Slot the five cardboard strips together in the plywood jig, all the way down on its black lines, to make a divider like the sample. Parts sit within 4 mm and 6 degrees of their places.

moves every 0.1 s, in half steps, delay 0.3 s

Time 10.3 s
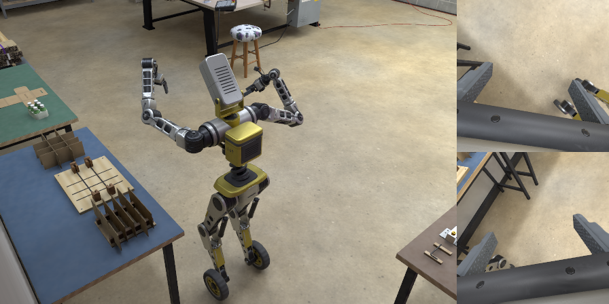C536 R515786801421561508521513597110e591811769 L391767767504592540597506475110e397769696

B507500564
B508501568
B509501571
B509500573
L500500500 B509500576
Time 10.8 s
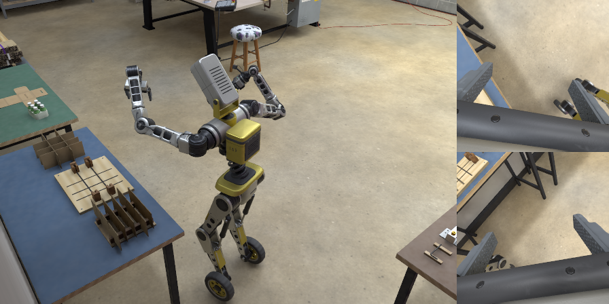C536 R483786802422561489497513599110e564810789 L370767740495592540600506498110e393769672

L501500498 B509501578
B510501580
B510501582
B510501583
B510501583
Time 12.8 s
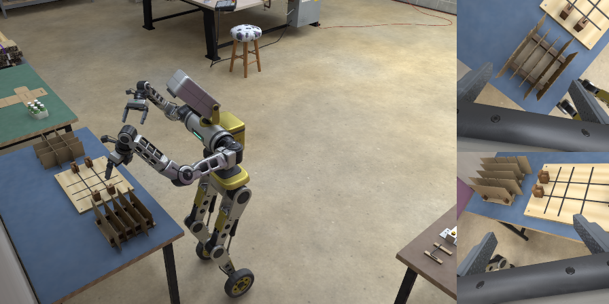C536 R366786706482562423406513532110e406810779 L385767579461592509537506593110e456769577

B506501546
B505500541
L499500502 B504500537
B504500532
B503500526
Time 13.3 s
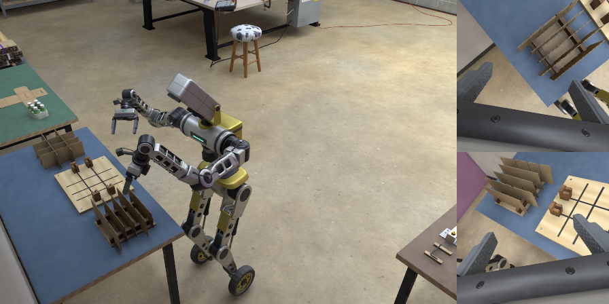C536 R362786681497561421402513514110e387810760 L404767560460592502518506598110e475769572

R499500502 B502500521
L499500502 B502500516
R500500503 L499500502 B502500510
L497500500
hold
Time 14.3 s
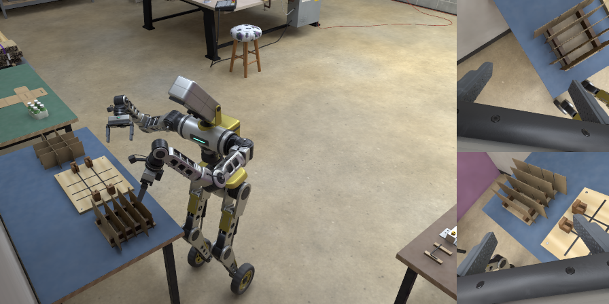C536 R361786668505561421401513504110e379811748 L415767552460592497508506599110e484769571

R500530500e500530500 L500530500e500530500
R500544500e503542500 L500544500e501542498
R500548500e506546499 L500548500e501546498
R500542500e503542500 L500542500e501542498
R500534500e497534500 L500536500e500536500
R500524500e492526501 L500524500e497526503
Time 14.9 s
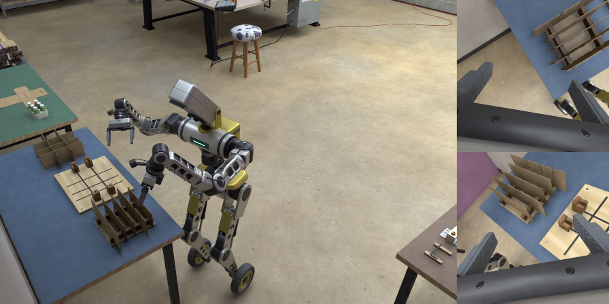C536 R361794668505561421401513504110e380820748 L415775552460592497508506599110e485777570

hold
hold
hold
hold
hold
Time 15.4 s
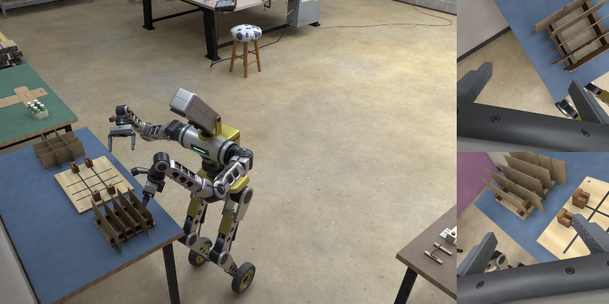C536 R361800668506561421401513504110e379825748 L415781552460592497508506599110e484783571

R500500500
R500498497498500499500
R499494494496498499500
R499490492494496498500
R500484487491494495500e492504488
R500480482487494494500e492508485
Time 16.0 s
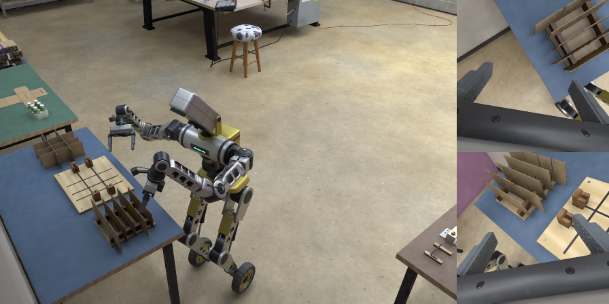C536 R361800668506561421401514503110e379825748 L415781552460592497508506599110e484783571

R499476479484492494500e490508481
R498472477482490493500e487508478
R498472475481490489500e486506476
R496474471481488489500e486510473
R494476466481486489500e484508469
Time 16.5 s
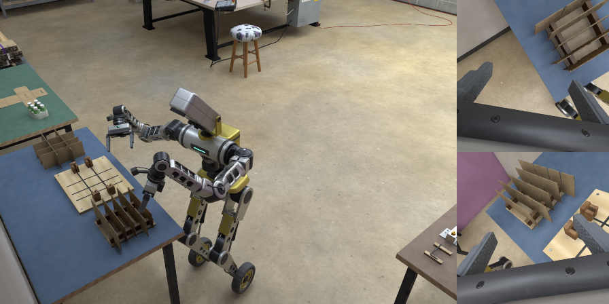C536 R361794663514551415402518495110e376826744 L415781552460592497508506599110e485783571

R492482462482486487500e484508466
R492490460485484487500e484510463
R492496454486484488500e484510460
R493498450486484488500e485508459
R495498446488484490500e485506456
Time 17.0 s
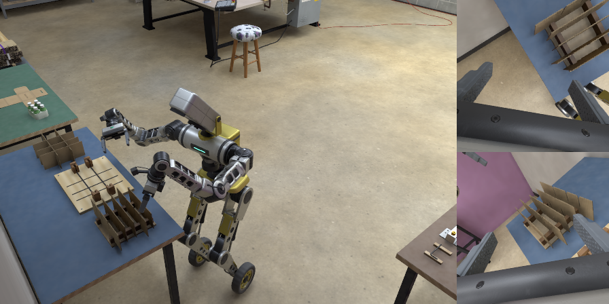C536 R359788654530533410406527478110e371828735 L415781552460592497508506599110e485783571

R497500441489484491500e483504452
R501502436489484491500
R504502433491482492500
R508504428492482494500e482490446
R512506427495484496500e483486449
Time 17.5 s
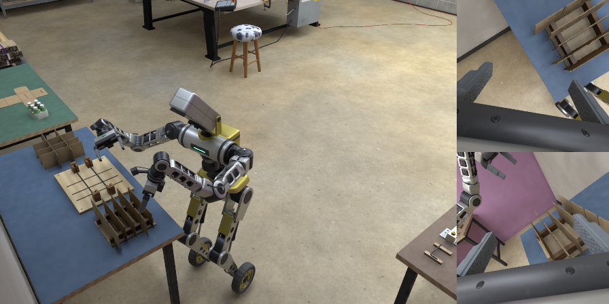C536 R358788639547518414414532460110e366829722 L415782552460592497508506599110e484783571

R516510425497486497500e484484448
R520514423500486500500e484480448
R523516423500486503500e484474448
R525520427503486505500e487472450
R525522430504488508500e488468451
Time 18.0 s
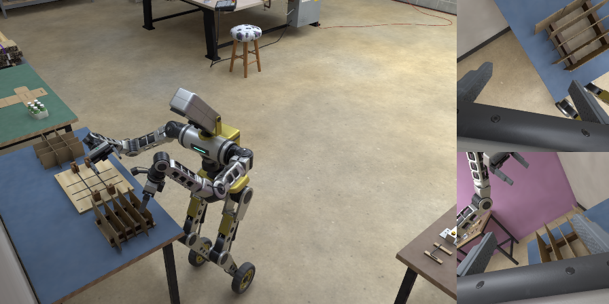C536 R361790618562512422424533445110e361825707 L415781552460592497508506599110e485783571

R524522431504490511500e489464454
R523524435505492512500e490462455
R517526442507494514500e492460460
R512526448507494516500e495458462
R508524452507496519500e495454465
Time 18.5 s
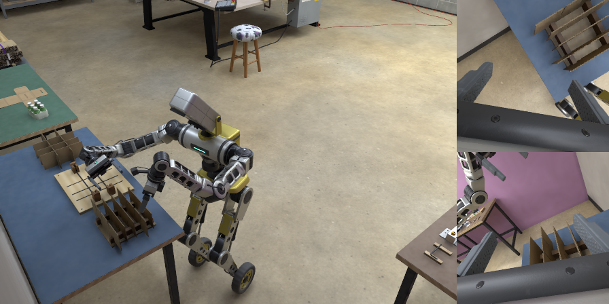C536 R367796598570519431429530436110e357815693 L415782552460592497508506599110e484783571

R505522457506498521500e497456469
R497522463506500521500e499458473
R490520468506500521500e501458474
R486516473506500521500e503458481
R482514477503502521500e500456484
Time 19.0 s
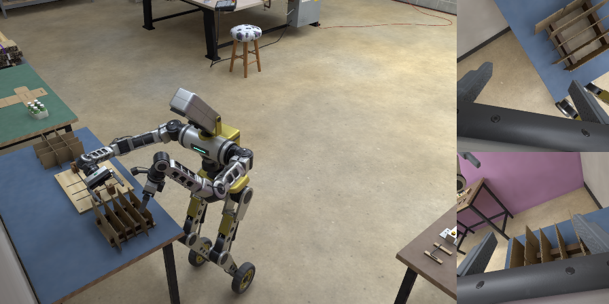C536 R370802584569536436428522434110e356803683 L415781552460592497508506599110e485783571

R480510481503502521500e503462487
R476508485503504518500e502466488
R476506488504504517500e502472491
R476502491503504515500e504472493 Le500500500
R480502493503502515500e504474493
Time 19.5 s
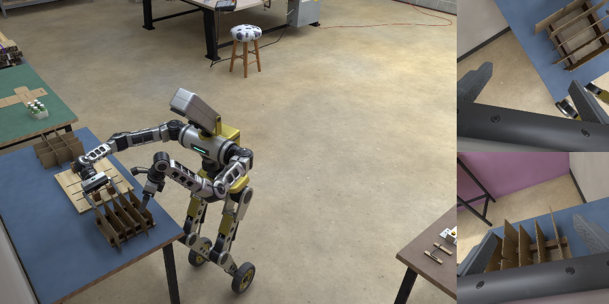C536 R365806578560551438424511436110e356792678 L415782552460592497508506599110e484783571

R480500496503502513500e504482495
R484498497501502508500e503484500
R488500498501502506500
R491498498501502506500
hold
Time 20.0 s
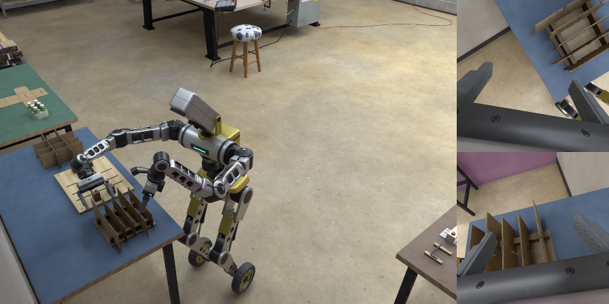C536 R359807576550560438421502438110e357786676 L415782552460592497508506599110e484783571

R500500500500500500500
hold
R500500500
R500500500500500500460
R502508501500500500460
R500520503500500500460
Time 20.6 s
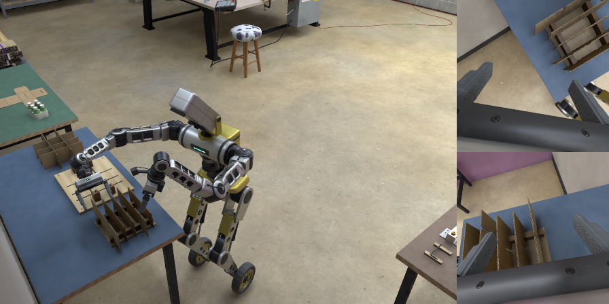C536 R357807576548562438421500439110e357785676 L415781552460592497508506599110e484783571

R499534504500498500460
R501544508500498500460
R502550510500498500487
R501556508
R501556506500498500500
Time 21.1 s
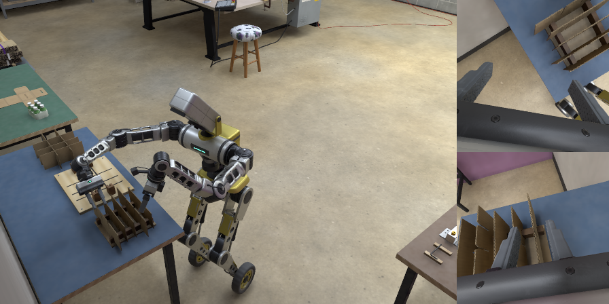C536 R358814577549562438421500438028e357789678 L415782552460592497508506599110e484783571

R501552506
R502546504
R500542503
R500534500
R500524500
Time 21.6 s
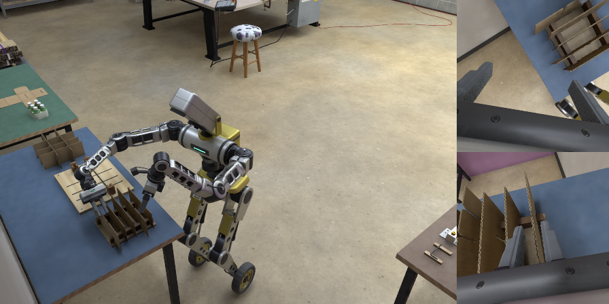C536 R358828578550562439422500437024e356796680 L415782552460592497508506599110e484783571

R500514500
hold
hold
R501500498500500500476
hold
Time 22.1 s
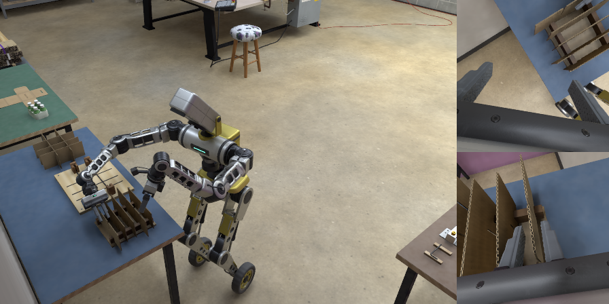C536 R358834579550562439422500437024e356799680 L415782552460592497508506599110e484783571

R500500500
hold
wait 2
R500476500
R500448500
R500422500e497456500
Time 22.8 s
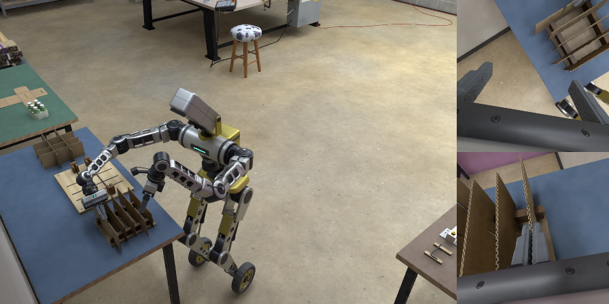C536 R358834578550562439422500437002e356799680 L415782552460592497508506599110e484783571

R499406502
R495398506500506500500
R491402511500516500500
R483424520500526500500
R477452525500532500500
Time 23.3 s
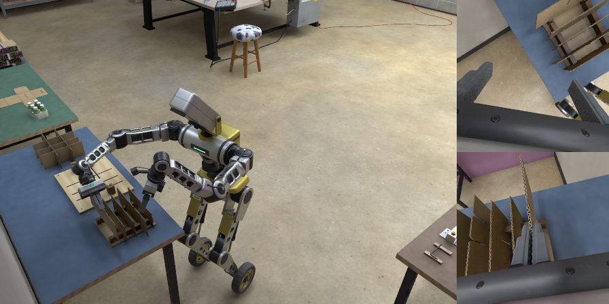C536 R357813579548562438421500439002e356788680 L415782552460592497508506599110e484783571

R474478528500536500500
R474494528500536500500
R473500529500536500500
R473500529501536498500
R473500529501536498500
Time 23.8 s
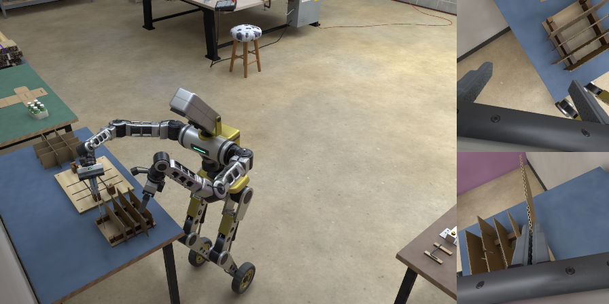C536 R351801586527562426406500466002e353782695 L415782552460592497508506599110e484783571

R473500529500538500500
R474500531500538500500
R473500532500536500500
R473500532501536498500
R473502532501538498500
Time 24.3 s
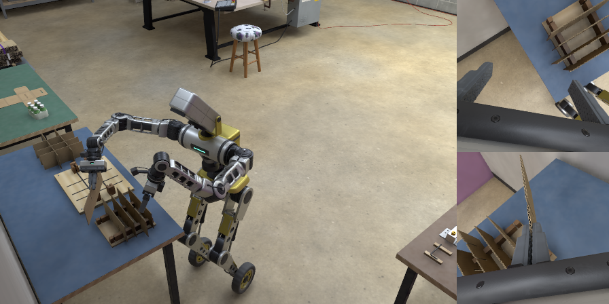C536 R344801594499562422400500501002e353779708 L415782552460592497508506599110e484783571

R473500532503538500500
R472500534501538498500e505488519
R473500532500536500500
R475500534500536500500
R473502535501538498500
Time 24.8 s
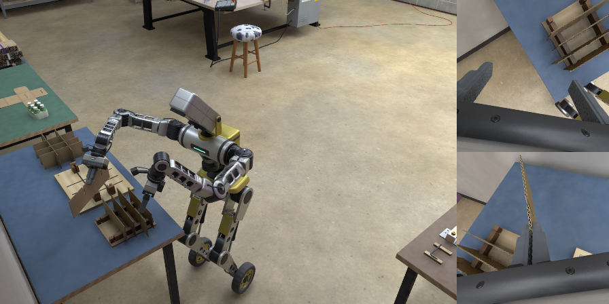C536 R337801604472563427407500536002e354777715 L415781552460592497508506599110e484783571

R473500535501538498500
R475500536500536500500
R475500536500536500500
R475500536501538498500
R478500536503538500500
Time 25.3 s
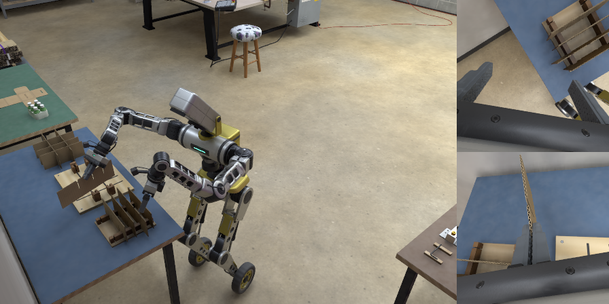C536 R330801614449563441425500566002e355777717 L415782552460592497508506599110e484783571

R478500536502536501500
R476502538500536500500
R476502538501536498500
R476500538501538498500e500488487
R479500537500538500500e502484488
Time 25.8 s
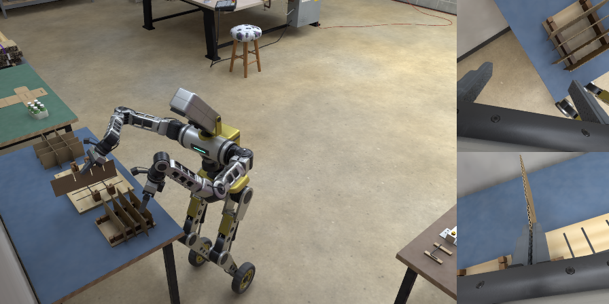C536 R323801624432563463453500588002e355776716 L415782552460592497508506599110e484783571

R479500537500536500500e500492487
R478500539500536500500e500494484
R481502539501538498500
R481500539500538500500
R481500539500536500500
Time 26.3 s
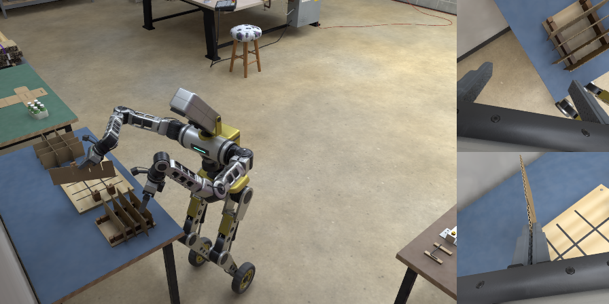C536 R317801635424564490487500599002e355773712 L415782552460592497508506599110e485783571

R481500539501536498500
R482500537501536498500
R482500537500536500500
R484502538500536500500
R484502538500538500500
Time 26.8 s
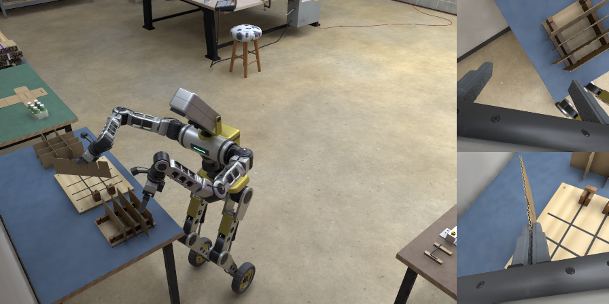C536 R312801646425564517522500598002e355773708 L415782552460592497508506599110e485783571

R484500538500538500500e503488484
R485500537500536500500e506478487
R485500537500536500500e507476485
R485506537498536499500e503490487
R486514535498534499500e499502486
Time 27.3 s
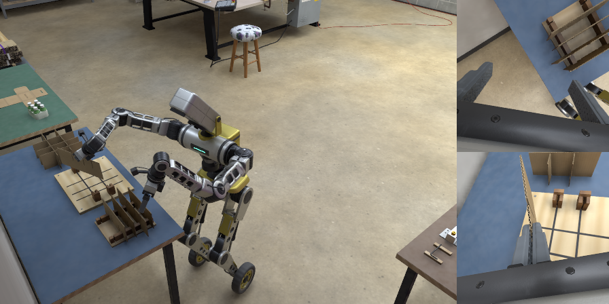C536 R307801657436564542555500583002e355770704 L415782552460592497508506599110e485783571

R488544527500528500500
R492568519500520500500
R497566510500510500500
R499546504500504500500
R500522500
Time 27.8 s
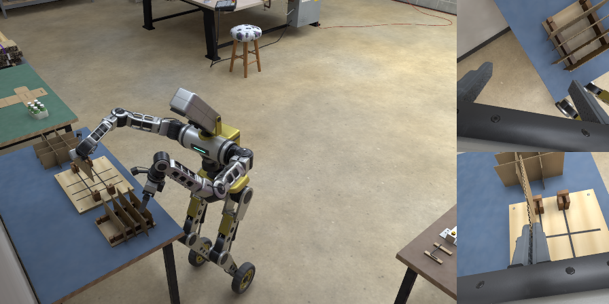C536 R304810665451565558577500564002e355772701 L415782552460592497508506599110e484783571

hold
hold
R500500500
R500502500
R500508500
R501514498
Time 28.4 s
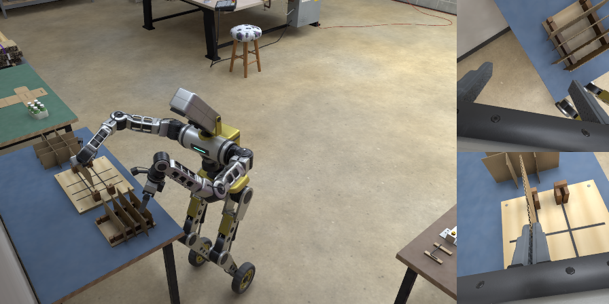C536 R304816665452565559578500563002e354775701 L415782552460592497508506599110e485783571

R501516498
R500516500
R499514502
R497514503
R499514502
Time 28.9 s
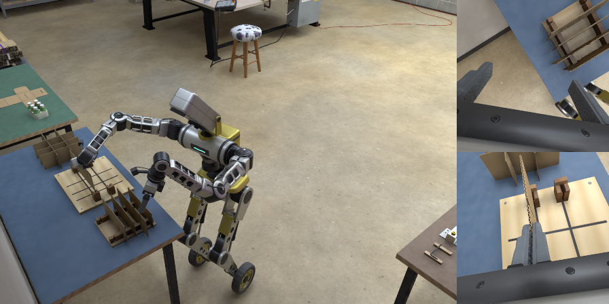C536 R304820665452565559578500563002e354776701 L415782552460592497508506599110e485783571

R500518500
R501526498503500503500
R503534497505500504500
R503536497503500503500
R503532497503500503500
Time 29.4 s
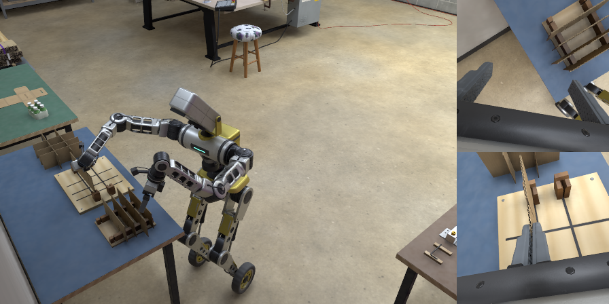C536 R304825665452564560578500563002e353778700 L415781552460592497508506599110e485783571

R503522497
R501514498
hold
hold
hold
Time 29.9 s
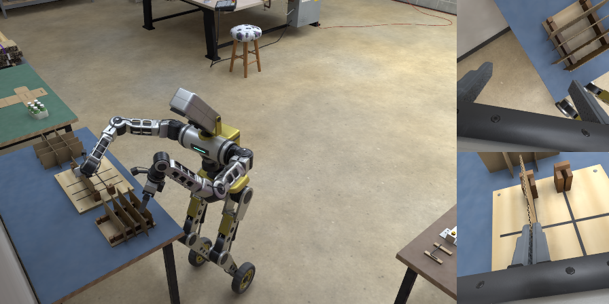C536 R305832665450561562578500563002e353781698 L415782552460592497508506599110e484783571

R500504500498500499522
hold
hold
hold
R499486502
R499464502
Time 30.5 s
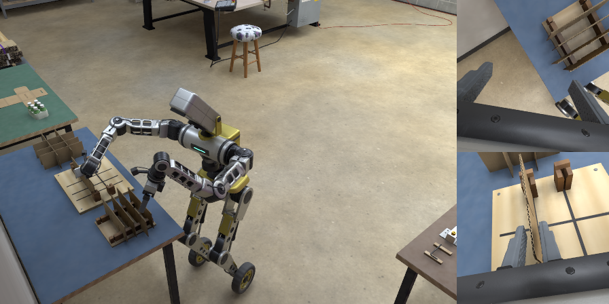C536 R305832665450562561578500563024e353781698 L415782552460592497508506599110e485783571

R503442497500494500500e504472508
R509426489500486500500e506464515
R516438484500478500500
R521470478502470501500
R525494474502466501500
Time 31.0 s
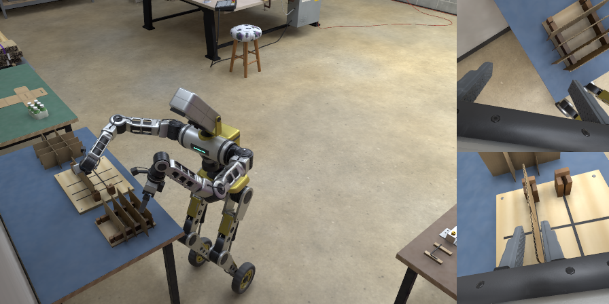C536 R305823664449562559576500565024e354776700 L415782552460592497508506599110e484783571

R524500471500464500500
R524500471500462500500
R527500471500462500500
R527500471500464500500
R527500471500464500500
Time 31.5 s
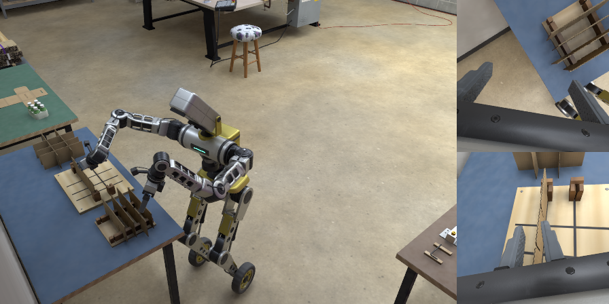C536 R311817657433561541552500585024e354774707 L415782552460592497508506599110e484783571

R527500471500464500500
R527500471500464500500
R528500469500462500500e503498521
R530500470500462500500
R530500470500464500500
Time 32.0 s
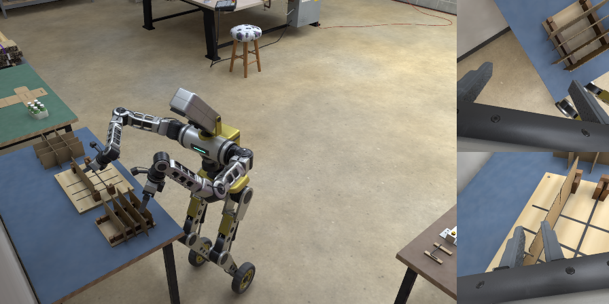C536 R319817649422561515519500598024e355775713 L415782552460592497508506599110e484783571

R530500470500464500500
R530500470500462500500
R532500472500462500500
R532500472500464500500
R533500470500464500500
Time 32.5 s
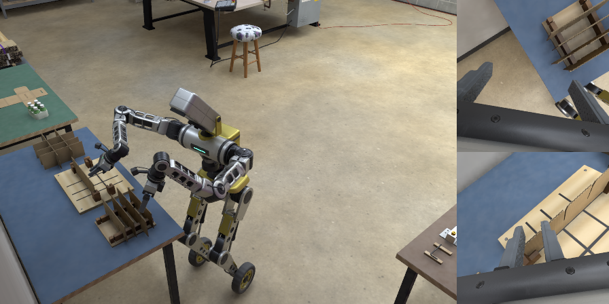C536 R327817640422561486483500599024e355776719 L415782552460592497508506599110e484783571

R533500470500462500500
R534500471500462500500
R534500471500462500500
R534500471500462500500e506500518
R534500471498464499500e504504517
